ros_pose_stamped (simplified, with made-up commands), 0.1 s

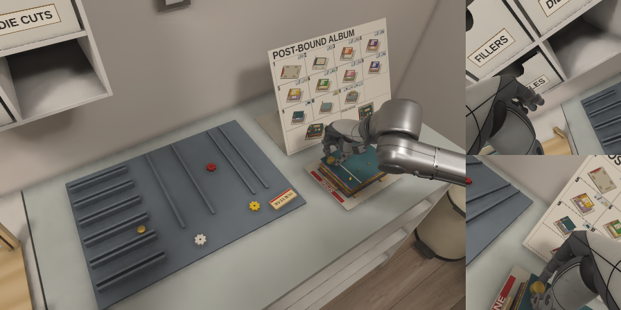R 506 -398 848, 0 1 -100, 98 -20 0, 6, tips 16 35 134, 17 65 135, 7 49 68, -11 47 60. L 673 250 1167, 0 0 -100, -100 0 0, 104, tips 9 10 133, 25 -112 135, 7 -113 135, -11 -113 131. Base. Camera 253 168 1473, 51 -44 -74, -65 -76 0
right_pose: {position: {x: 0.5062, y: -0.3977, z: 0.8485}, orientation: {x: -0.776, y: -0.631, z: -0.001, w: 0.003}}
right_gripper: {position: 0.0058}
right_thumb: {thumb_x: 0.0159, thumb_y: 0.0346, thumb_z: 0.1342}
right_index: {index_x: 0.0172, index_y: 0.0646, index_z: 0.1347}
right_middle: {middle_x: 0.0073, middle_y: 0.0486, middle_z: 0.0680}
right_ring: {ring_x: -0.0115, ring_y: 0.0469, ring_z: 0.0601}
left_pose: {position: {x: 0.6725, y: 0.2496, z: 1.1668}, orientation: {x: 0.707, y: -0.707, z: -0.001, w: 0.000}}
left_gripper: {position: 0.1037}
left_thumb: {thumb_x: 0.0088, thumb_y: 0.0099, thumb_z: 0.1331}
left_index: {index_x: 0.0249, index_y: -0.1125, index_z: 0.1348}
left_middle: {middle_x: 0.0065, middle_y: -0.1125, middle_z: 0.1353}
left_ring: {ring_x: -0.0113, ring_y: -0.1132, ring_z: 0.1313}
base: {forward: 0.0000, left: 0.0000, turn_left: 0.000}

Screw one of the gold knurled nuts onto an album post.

right_pose: {position: {x: 0.5072, y: -0.3953, z: 0.8494}, orientation: {x: -0.898, y: -0.440, z: -0.002, w: -0.001}}
right_gripper: {position: 0.0000}
right_thumb: {thumb_x: 0.0170, thumb_y: 0.0478, thumb_z: 0.1310}
right_index: {index_x: 0.0188, index_y: 0.0540, index_z: 0.1313}
right_middle: {middle_x: 0.0072, middle_y: 0.0487, middle_z: 0.0680}
right_ring: {ring_x: -0.0115, ring_y: 0.0470, ring_z: 0.0601}
left_pose: {position: {x: 0.6731, y: 0.2501, z: 1.1663}, orientation: {x: 0.707, y: -0.707, z: -0.001, w: 0.000}}
